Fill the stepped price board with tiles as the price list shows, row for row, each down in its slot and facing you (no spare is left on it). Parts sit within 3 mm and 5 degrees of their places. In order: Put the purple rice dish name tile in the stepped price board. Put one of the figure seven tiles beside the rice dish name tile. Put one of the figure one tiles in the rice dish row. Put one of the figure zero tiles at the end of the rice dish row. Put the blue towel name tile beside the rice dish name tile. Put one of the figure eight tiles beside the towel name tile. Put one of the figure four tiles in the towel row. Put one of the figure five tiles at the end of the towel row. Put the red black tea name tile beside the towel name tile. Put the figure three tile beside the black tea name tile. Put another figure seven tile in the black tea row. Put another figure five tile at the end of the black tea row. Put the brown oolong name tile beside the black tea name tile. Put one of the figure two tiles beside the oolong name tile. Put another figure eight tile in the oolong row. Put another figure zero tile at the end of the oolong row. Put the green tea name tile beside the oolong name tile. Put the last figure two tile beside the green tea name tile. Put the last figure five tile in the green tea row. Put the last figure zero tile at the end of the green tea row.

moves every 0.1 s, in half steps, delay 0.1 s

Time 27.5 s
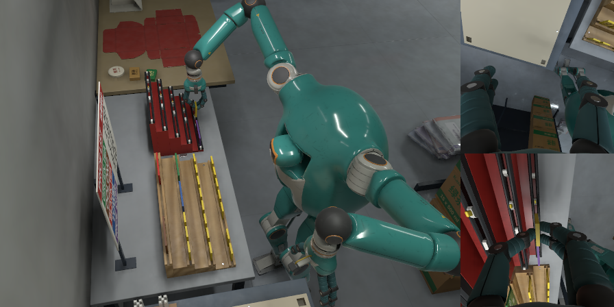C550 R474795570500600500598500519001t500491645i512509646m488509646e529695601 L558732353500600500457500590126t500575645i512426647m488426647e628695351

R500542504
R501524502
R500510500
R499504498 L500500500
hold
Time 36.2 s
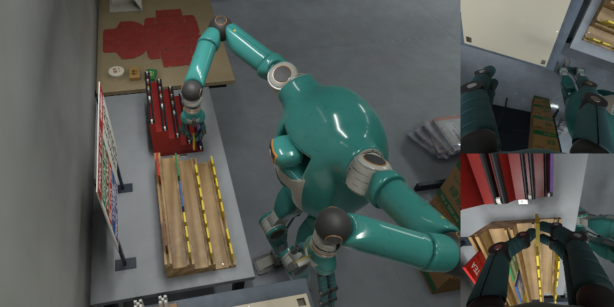C550 R476789521500600499598500519001t500491645i512510646m488509646e499711587 L558732353500600500457500590126t500575645i512426647m488426647e628696351

R493494605
R493494605502500499500
R492496604
R491496604
R492496604
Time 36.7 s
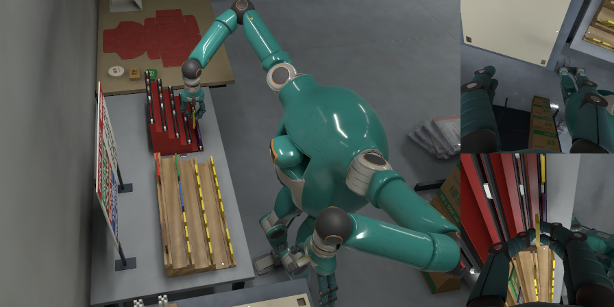C550 R474788549500600500598500519001t500491645i512510646m488509646e519700598 L558732353500600500457500590126t500575645i512426647m488426647e628696351

R492496604e550476513
R494498601499500498500e540484510
R492504597e531488508
R493518588
R494532569
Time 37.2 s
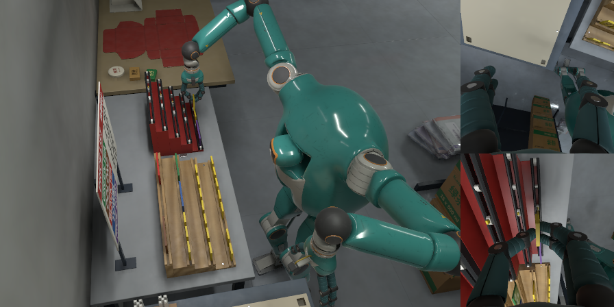C550 R471789579500600499598500519001t500491645i512510646m488509646e532693602 L558732353500600500457500590126t500575645i512426647m488426647e628695351

R496546546
R497554525
R497554510
R499542503
R500524500
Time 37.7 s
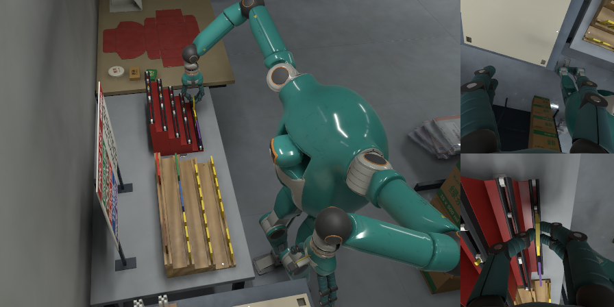C550 R471801586500600500598500519000t500492645i512510646m488509646e528696601 L558732353501600500457500590126t500575645i512426647m488426647e628695351

R502510499
hold
hold
hold
R498504501500496500500
R498508501500492500500
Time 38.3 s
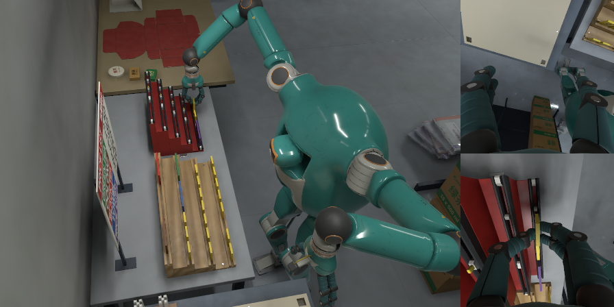C550 R471803585500600500598500519000t500492645i512510646m488509646e526697601 L558732353501600500457500590126t500575645i512426647m488426647e628695351

R501510502500492500500
R501510502
R498512501
R498512501
R500512500
